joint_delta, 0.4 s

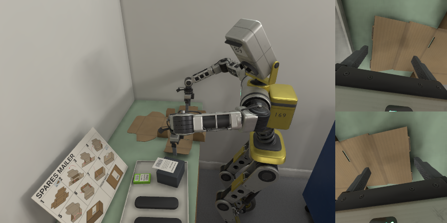R joints 86 59 -113 76 102 -63 8, 472 -390 811, -1 11 -99, 9 -99 -11, 110. L joints 94 28 -121 98 92 -54 73, 430 92 825, 1 -12 -99, 8 -99 12, 110. Torso joints 408. Base. Camera 155 1002 1641, 28 -81 -52, -95 -30 -5

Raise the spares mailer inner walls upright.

R497498500504497504506500 L494493500495495503505500 B500500500
